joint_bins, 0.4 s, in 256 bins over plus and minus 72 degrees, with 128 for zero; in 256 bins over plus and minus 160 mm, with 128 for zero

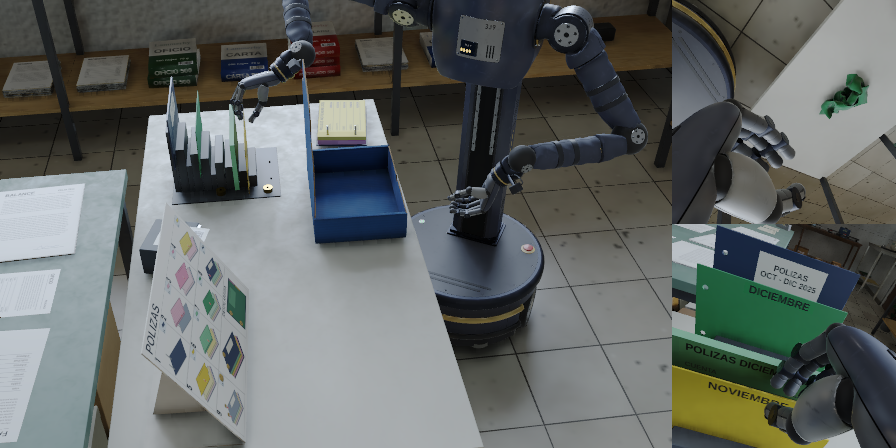R joints -27 107 7 117 30 -66 131, 526 -510 958, 46 -9 -88, 39 -87 29, 13, tips 15 33 124, 21 61 125, 4 61 125, -13 62 121, -27 63 109. L joints 8 42 -47 118 49 -52 157, 389 42 737, 33 -92 -21, 7 -20 98, 24, tips 15 -28 124, 21 -66 125, 4 -66 125, -12 -67 122, -28 -69 109. Torso joints 643. Base. Camera 2092 494 2046, -71 -34 -62, -42 91 -2

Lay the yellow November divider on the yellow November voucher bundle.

122 128 130 127 125 129 132 36 128 128 128 128 128 128 128 128 128 128 128 128 128 128 128 128 128 128 128 128 128 128 64 128 128 128 128 128 128 128 128 128 128 128 128 128 128 128 128 128 128 128
